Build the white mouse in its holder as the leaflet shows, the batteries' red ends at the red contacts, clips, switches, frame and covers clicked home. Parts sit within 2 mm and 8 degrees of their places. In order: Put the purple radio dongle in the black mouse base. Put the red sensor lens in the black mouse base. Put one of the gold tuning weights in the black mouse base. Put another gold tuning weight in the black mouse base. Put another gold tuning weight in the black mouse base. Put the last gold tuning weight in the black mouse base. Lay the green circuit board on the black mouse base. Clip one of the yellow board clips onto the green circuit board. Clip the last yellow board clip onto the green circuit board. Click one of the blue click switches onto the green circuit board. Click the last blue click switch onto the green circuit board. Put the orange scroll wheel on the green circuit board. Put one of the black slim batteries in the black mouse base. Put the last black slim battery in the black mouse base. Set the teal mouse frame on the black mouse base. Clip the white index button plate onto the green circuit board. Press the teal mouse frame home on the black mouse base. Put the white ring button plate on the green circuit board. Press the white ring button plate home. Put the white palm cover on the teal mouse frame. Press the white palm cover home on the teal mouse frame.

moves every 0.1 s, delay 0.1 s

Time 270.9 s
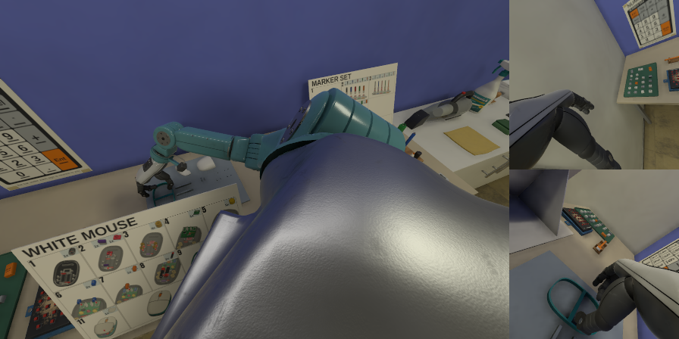C551 R419647344500600500410500457060t517505624i517594626m504566617e508596338 L377556156500600500594500465096t515512623i521394624m504394625e443551110 E431551

Rt499489499i503507499m500528503
Rt499495499
hold
hold
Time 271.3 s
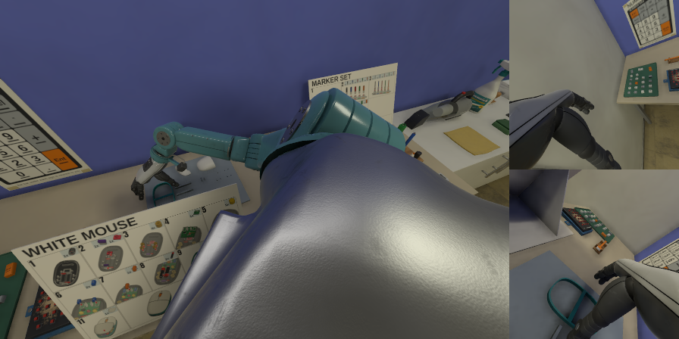C551 R419647344500600500410500457096t516488623i521606624m504605626e508596338 L377556156500600500594500465096t515512623i521394624m504394625e443551110 E431551

Rt499506501i500491501m500495499
Rt499511501i500488501m500489499
Rt500506502i500496501m500497500
Rt500502500i500499500m500499500
Rt500501500m500499500
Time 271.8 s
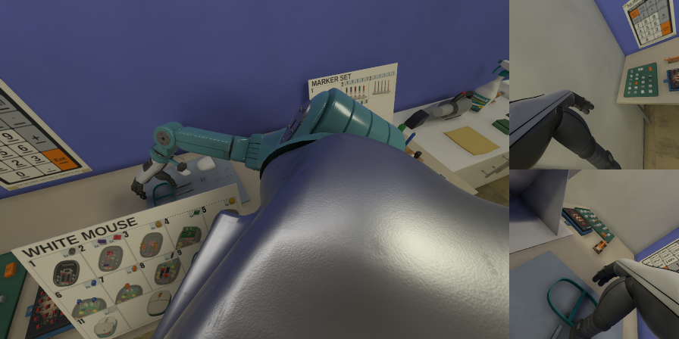C551 R419647344500600500410500457086t515496625i521596625m504598625e508596338 L377556156500600500594500465096t515512623i521394624m504394625e443551110 E431551

Rt500504500i500495500m500496500
Rt500500499i500499500m500498500
Rt499500500
Rt500504500i500497500m500498500
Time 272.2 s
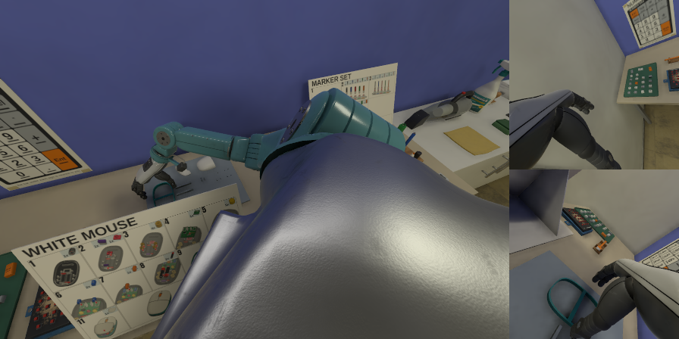C551 R419647344500600500410500457083t515498625i521595626m504597625e508596338 L377556156500600500594500465096t515512623i521394624m504394625e443551110 E431551

Rt500502500i500499500m500499500
Rt500505500i500497500m500498500
Rt500499500i500501500
R500504500
R501511500
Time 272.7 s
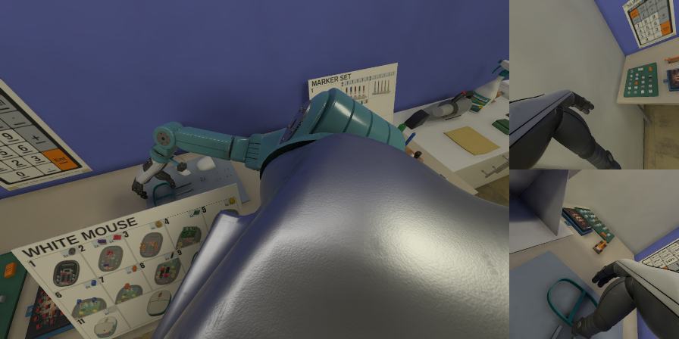C551 R419647345500600500410500457079t515501625i521593626m504595625e508596338 L377556156500600500594500465096t515512623i521394624m504394625e443551110 E431551

R501515500
R501515500
R501513500
R500512500
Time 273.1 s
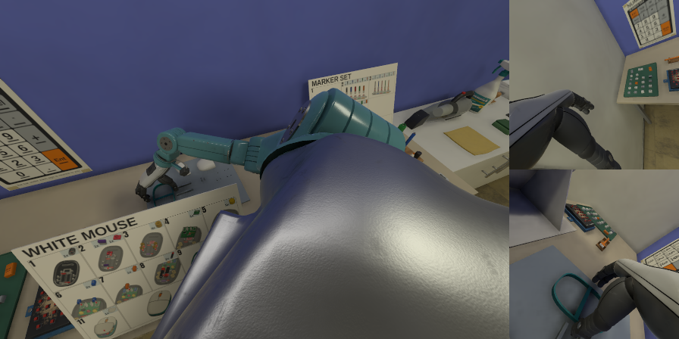C551 R419653345500600500410500457080t515499625i521594626m504595625e507597337 L377556156500600500594500465096t515512623i521394624m504394625e443551110 E431551

R500509500
R500504500
hold
hold
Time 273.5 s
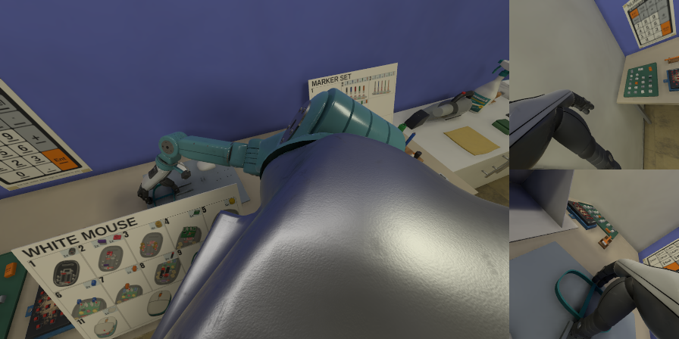C551 R419656345500600500410500457080t515499625i521594626m504595625e507597336 L377556156500600500594500465096t515512623i521394624m504394625e443551110 E431551

Rt500504500i500496500m500495500
hold
Ri500496500m500495500
Rt500503500i500496500m500495500
Rt500503500i500496500m500495500
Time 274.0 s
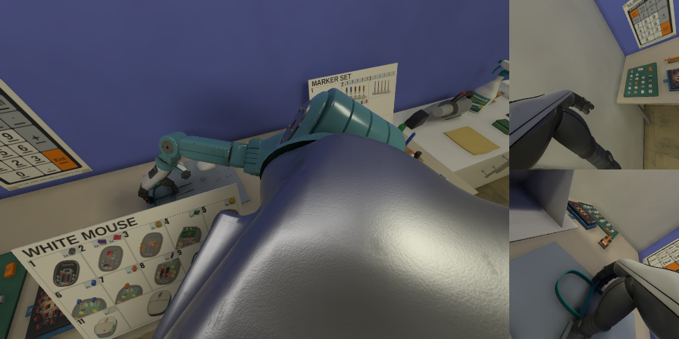C551 R419656345500600500410500457072t515503625i521590626m504590625e507597336 L377556156500600500594500465096t515512623i521394624m504394625e443551110 E431551

Rt500503500i500496500m500495500
Rt500498500i500496500m500495500
Rt501500500i500499500m500499500
Rt500506500i500498500
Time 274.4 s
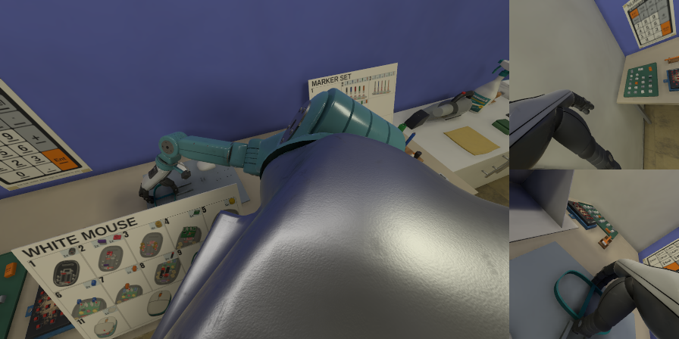C551 R419656345500600500410500457068t515503625i521586626m504585625e507597336 L377556156500600500594500465096t515512623i521394624m504394625e443551110 E431551

Rt501512500i500497500m500499500
Rt500512500i500495500m500498500
Rt500511500i500493500m500496500
Rm500495500
hold
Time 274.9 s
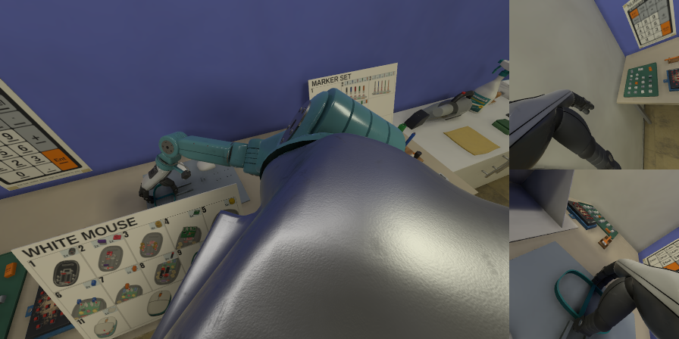C551 R419656345500600500410500457066t515505625i521586626m504586625e507597336 L377556156500600500594500465096t515512623i521394624m504394625e443551110 E431551

Rt501511500
R500496500
R500488500
R501482500
R504480500
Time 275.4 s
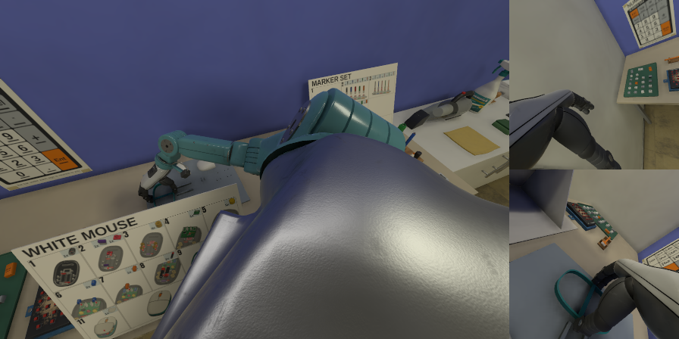C551 R419654344500600500410500457066t515505625i521586626m504586626e507597336 L377556156500600500594500465096t515512623i521394624m504394625e443551110 E431551

R513483499
R526487499500501500500
R539489498
R550490497499501500500
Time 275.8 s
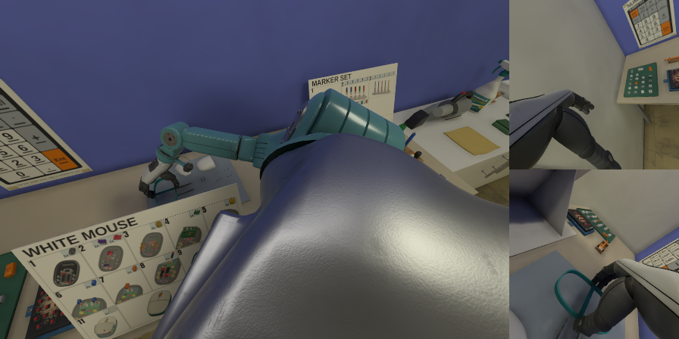C551 R425646344500600500409500458066t515505625i521586626m504586626e515596340 L377556156500600500594500465096t515512623i521394624m504394625e443551110 E431551

R557491497499501500500
R559491497500502500500
R559491496e560479499
R559493495499501499500e557478492
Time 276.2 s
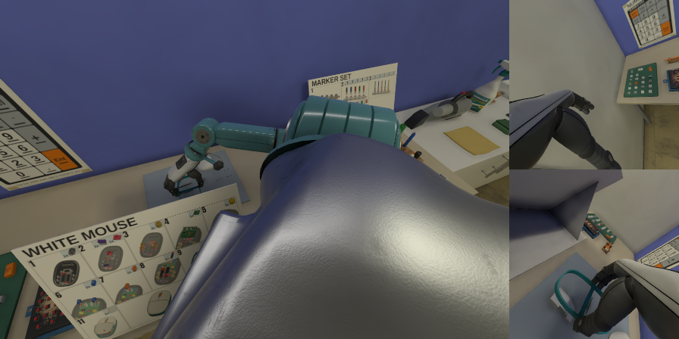C551 R449642343499600501408500460066t515505625i521586626m504586626e540590343 L377556156500600500594500465096t515512623i521394624m504394625e443551110 E431551

R560495494499501499500e556478485
R560497493500502499500e554480477
R560499492e551484468
R560501491500501500500e547484462
